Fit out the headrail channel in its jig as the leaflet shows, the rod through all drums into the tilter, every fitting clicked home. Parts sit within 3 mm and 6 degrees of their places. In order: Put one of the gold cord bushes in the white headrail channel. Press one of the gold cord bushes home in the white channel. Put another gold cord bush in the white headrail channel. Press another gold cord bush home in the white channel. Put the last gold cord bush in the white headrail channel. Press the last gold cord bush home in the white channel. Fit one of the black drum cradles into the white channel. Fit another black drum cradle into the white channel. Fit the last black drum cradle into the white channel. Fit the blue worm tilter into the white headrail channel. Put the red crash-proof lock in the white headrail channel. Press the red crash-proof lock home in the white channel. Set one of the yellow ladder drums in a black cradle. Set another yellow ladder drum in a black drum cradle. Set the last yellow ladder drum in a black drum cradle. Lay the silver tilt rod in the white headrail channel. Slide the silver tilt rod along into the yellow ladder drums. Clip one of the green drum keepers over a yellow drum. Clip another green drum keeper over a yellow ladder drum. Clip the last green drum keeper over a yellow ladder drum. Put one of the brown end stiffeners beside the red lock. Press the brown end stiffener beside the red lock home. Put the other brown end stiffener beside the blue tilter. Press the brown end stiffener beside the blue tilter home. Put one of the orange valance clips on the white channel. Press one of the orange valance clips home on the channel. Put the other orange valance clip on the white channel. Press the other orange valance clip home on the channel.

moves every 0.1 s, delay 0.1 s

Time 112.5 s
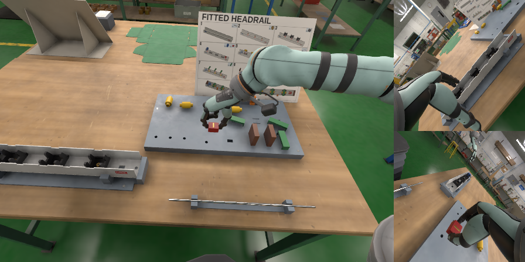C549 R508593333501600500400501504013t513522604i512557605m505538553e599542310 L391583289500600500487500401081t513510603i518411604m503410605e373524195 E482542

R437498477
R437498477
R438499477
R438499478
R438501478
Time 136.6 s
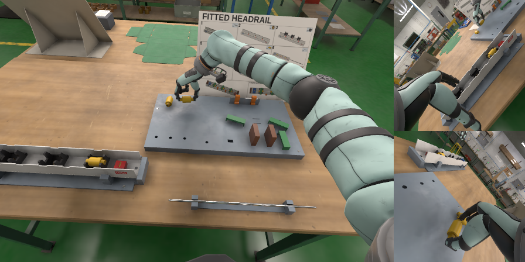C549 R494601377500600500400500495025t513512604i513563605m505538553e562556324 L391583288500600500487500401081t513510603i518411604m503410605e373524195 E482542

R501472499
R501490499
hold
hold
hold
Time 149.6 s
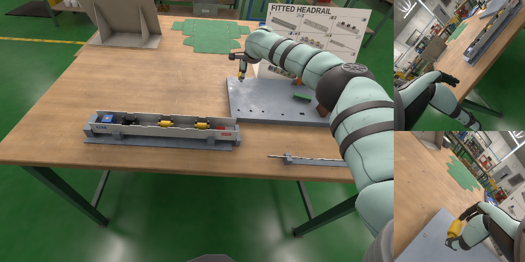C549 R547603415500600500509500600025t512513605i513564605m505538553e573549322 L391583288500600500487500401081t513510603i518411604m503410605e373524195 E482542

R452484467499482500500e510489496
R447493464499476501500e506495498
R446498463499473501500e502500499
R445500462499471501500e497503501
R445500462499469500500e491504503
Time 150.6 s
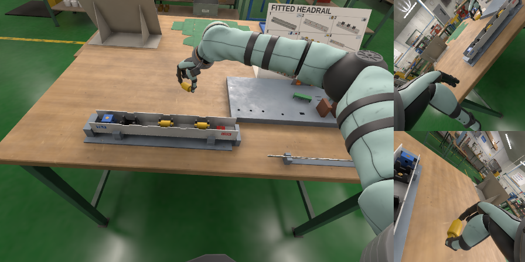C549 R488594376501600500420501560025t512513605i513564605m505538553e568547323 L391583288500600500487500401081t513510603i518411604m503410605e373524195 E482542

R446499463500470501500
R447499463500473501500
R449500464500476500500
R455504469500482500500e459506497
R464509475499487501500e467507495
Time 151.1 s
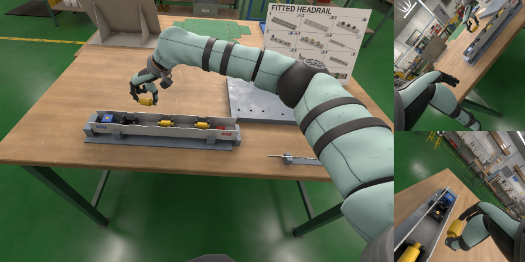C549 R461595358501600500401501516025t514513604i513564605m505538553e550552324 L391583288500600500487500401081t513510603i518411604m503410605e373524195 E482542

R480514484
R493517493
R500511498
R502503499501500500500
hold
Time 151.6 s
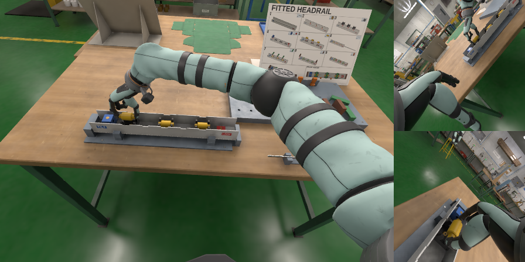C549 R450603351500600500400500504025t514513604i513564605m505538553e541556323 L392583288500600500487500401081t513510603i518411604m503410605e373524195 E482542

R501498499
hold
hold
R502498500
R503498500
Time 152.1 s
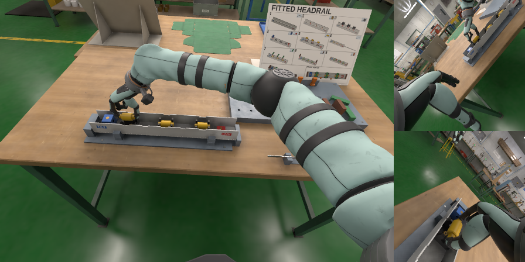C549 R450603351501600500400501504025t514513604i513564605m505538553e541556323 L391583288500600500487500401081t513510603i518411604m503410605e374524195 E482542

hold
Rt500511499
hold
hold
R501500500500499501500
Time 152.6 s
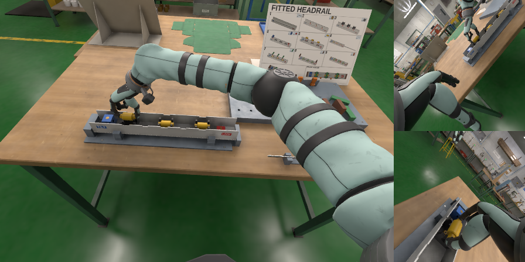C549 R451603351501600500400501504025t513513604i513564605m505538553e541556323 L391583288500600500487500401081t513510603i518411604m503410605e374524195 E482542

R501502500500499502500
R501504500
R501506499
R501508499
R501508499
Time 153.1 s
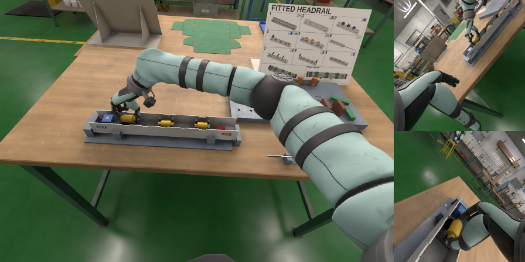C549 R450606351499600500400499503025t513513604i513564605m505538553e541559323 L391583288500600500487500401081t513510603i518411604m503410605e373524195 E482542

R501506499
R502505499
hold
hold
hold
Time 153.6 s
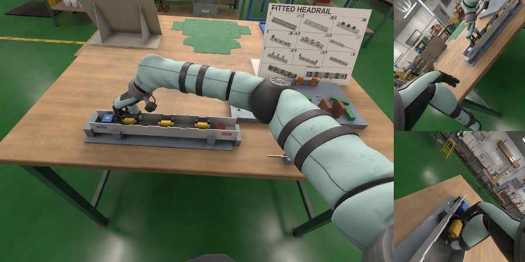C549 R451609351499600500400499503025t513513604i513564605m505538553e541560322 L391583288500600500487500401081t513510603i518411604m503410605e373524195 E482542

Rt500506499i500495499
Rt500499500i500499500
Ri500501500
Rt500499500i500501500
Rt500498500i500502500
Rt500497500i500503500
Rt500493500i500509500m500499503
Rt500495500i500507500m500499506
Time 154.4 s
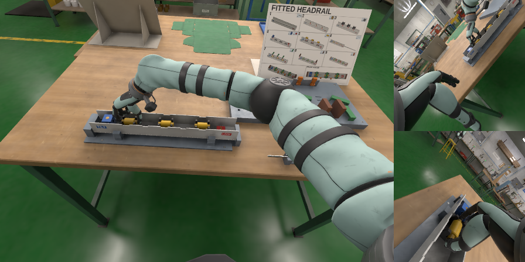C549 R451609351499600500400499503031t513509604i513568605m505538553e541560322 L391583288500600500487500401081t513510603i518411604m503410605e373524195 E482542

Rt500497500m500499506
Rm500500505
Rm500500504
hold
R501492499t500501500
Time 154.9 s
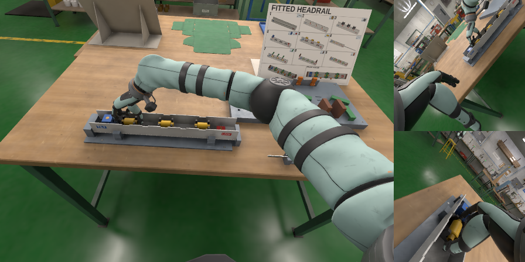C549 R451609351499600500400499503038t513504604i513573605m505536561e541560322 L391583288500600500487500401081t513510603i518411604m503410605e374524195 E482542

R501482499
R501473499
R501467499
R502472499
R502486499
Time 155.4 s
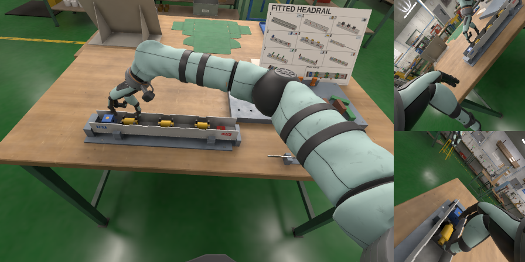C549 R450597351499600501400499503037t513505604i513574605m505537562e541553323 L391583288500600500487500401081t513510603i518411604m503410605e374524195 E482542

hold
hold
Rt500499500i500501500
Rt500496500i500505500
R501498499t500491500i500510500
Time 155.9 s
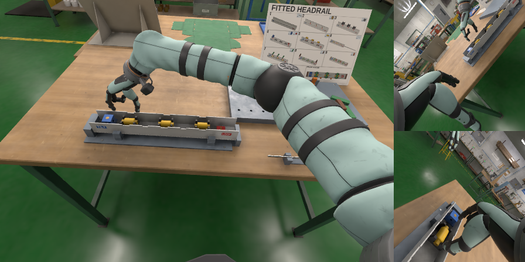C549 R450595351499600500400499503039t513504604i513575605m505537562e541553323 L391583288500600500487500401081t513510603i518411604m503410605e374524195 E482542

Rt500487499i500513499
Rt500488499i500510499
hold
hold
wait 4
B500499500
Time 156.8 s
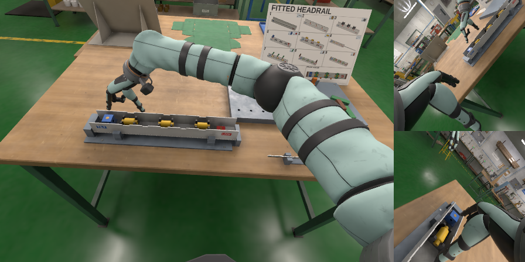C549 R450595351499600500400499503060t513489603i513587604m505537562e541553323 L391583288500600500487500401081t513510603i518411604m503410605e374524195 E482542

B498494500
B494485500
B490474500
B486464500
B483456500
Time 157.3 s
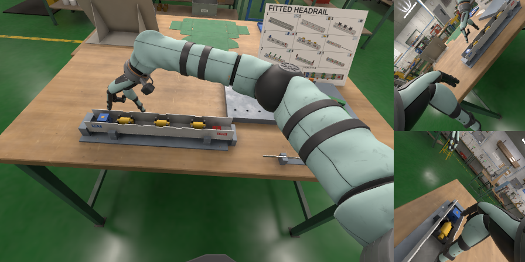C549 R452596351500600500400500503060t513489603i513587604m505537562e547553323 L393584288500600500487500401081t513510603i518411604m503410605e378524195 E482542

B480450500
B478445500
B477442500
B477441500
B478441500
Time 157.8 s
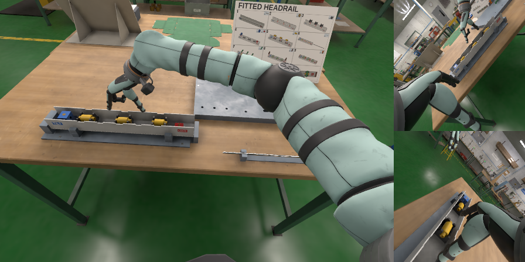C549 R451595351499600500400499503060t513489603i513587604m505537562e545553323 L392583288500600500487500401081t513510603i518411604m503410605e377524195 E482542

B478443500
B480448500
B482454500
B485461500
B489470500
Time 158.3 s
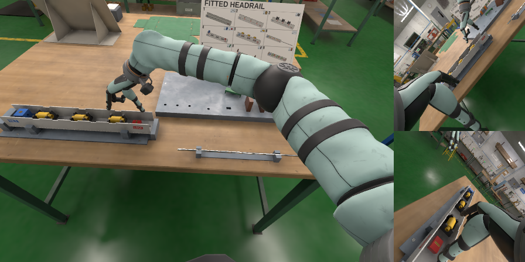C549 R450595351499600500400499503060t513489603i513587604m505537562e542553323 L391583288499600500487500401081t513510603i518411604m503410605e374524195 E482542

B492480500
B496491500
hold
hold
hold
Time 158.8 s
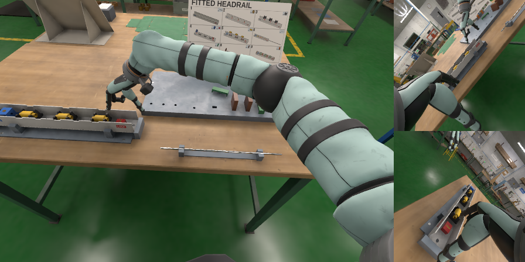C549 R450595351499600500400499503060t513489603i513587604m505537562e540553323 L391583289500600500487500401081t513510603i518411604m503410605e373524195 E482542

hold
hold
hold
hold
hold
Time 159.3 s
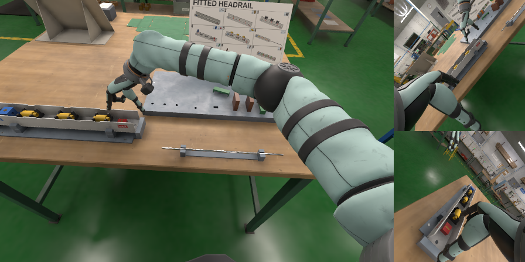C549 R450595351499600500400499503060t513489603i513587604m505537562e541553323 L391583288500600500487500401081t513510603i518411604m503410605e373524195 E482542

hold
hold
hold
Li499500500m500506500
Li498500500m500528495
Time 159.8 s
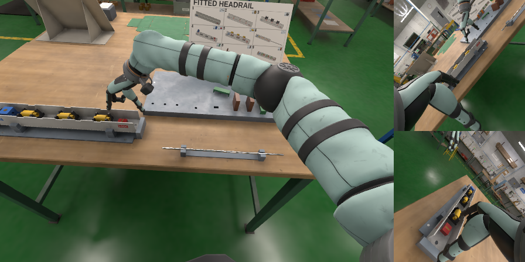C549 R450595351499600500400499503060t513489603i513587604m505537562e541553323 L392583288500600500487500401081t513510603i518411604m503411605e373524195 E482542

Li496500500m501547477
Li496500500m501542464
Lm503523467
hold
hold
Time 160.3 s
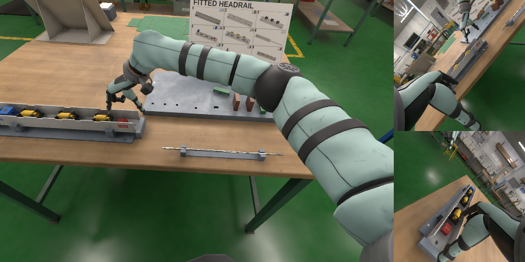C549 R450595351499600500400499503060t513489603i513587604m505537562e541553323 L391583288500600500487500401062t513510603i513412604m505462572e374524195 E482542

Lm500501495
hold
hold
Lm500500499
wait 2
R513498497500503500500t500507502i500497501 L514499503t500498501i500503501
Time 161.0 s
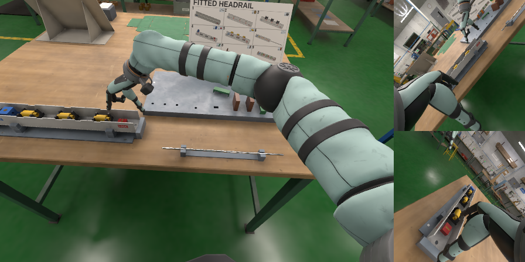C549 R450595351499600500400499503060t513489603i513587604m505537562e541553323 L391583288500600500487500401060t513511603i513412604m505464562e374524195 E482542

R527498494499507500500t500511499i500492499 L528501508t500492501i500508499
R538499493499510499500t500514493i500488492 L540502513499499500500t500490498i500512493
R546499491498513499500t500512488i500489488 L548503516498499500500t500488494i500512489
R551498490498517499500t500510488i500491488 L553503518498499500500t500492494i500510488
R554498489497520498500t500511492i500490493 L556504518498499500500i500510493
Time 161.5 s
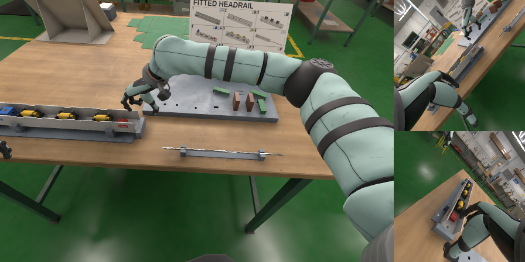C549 R468595348500600499402500522035t513506596i513572596m505537562e565549324 L410585295500600498488498401038t514496603i513428597m505464562e368536213 E482542

R556499488497522497500t501511496i501490497 L557504518498499501500t497503492i501510497
R557499488497523497500t501509499i501490500 L558504519498499501500i501509499
R557499489496524497500t501510500i501495500 L558504519498499500500t499500488
R556498489496525497500i501495500 L558504519498498500500t500493492i501505500
R556498488497526497500t499499500i500498499 L558504518498498500500t500489495i500504500
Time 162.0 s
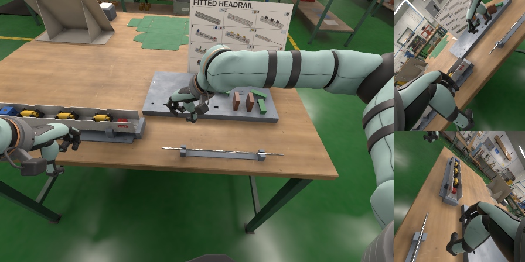C549 R496595342502600495418505557015t514520591i514559592m505537562e587542317 L438588305499600493490493401029t513494595i514441592m505464562e374546244 E482542

R556499488497526497500t500499498i501492497m500500498 L557504518498499500500t500489498i500503500
R556499488497526497500t500499500i500498500m500500501 L556504518497499500500t501490499
R556498489497525497500t501503500m500500501 L556504518498499499500t500497500i500502499
R555498489497524497500t500503499i500497500m500500501 L556504518498499499500t500498498i501507497m500500499
R555498488497523497500t501509496i502491496m500500497 L555505518498498499500t500499500i500501500m500499500
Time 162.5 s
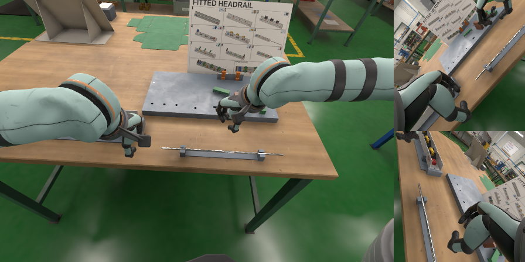C549 R529595336501599488459512591010t514523590i515555591m505536562e610533297 L473591317498599487493487401013t514480591i515445591m505464562e404546278 E482542

R555498488497522497500t500501500i500499500m500501500 L555505518498498499500t501497500m500500501
R555500488497521497500i499504502m500500501 L555505518499499499500t501496499i500502499m501500500
R553505489498519497500 L553509518499499499500t501499500i500499500m500500501
R547511490498516498500t500498501 L548514517499499499500t500499500
R534519492498510498500i500501500 L535523512t500500501
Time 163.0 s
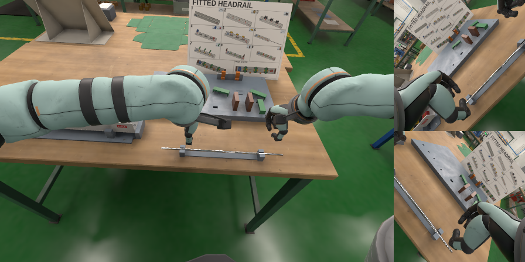C549 R559597330500599483497517599008t514525590i515554592m505536562e621526275 L504596327498598482496482402009t515476590i515447591m505464562e435548288 E482542

R519526495499504499500 L520530507
R508525498 L508529504
R501520498 L500524501
R499511498 L498512499
L499502499
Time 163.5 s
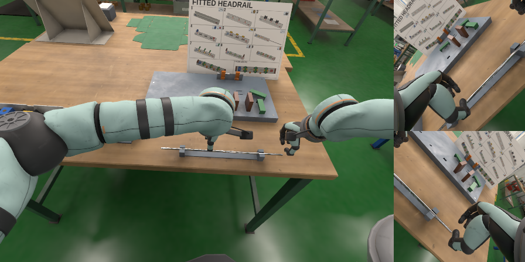C549 R567610328499598482504518598009t514524590i515555592m505536563e621527276 L512611330498598482496482402009t515476591i515446591m505464563e442556288 E482542

hold
hold
hold
hold
R498498499 L498499499
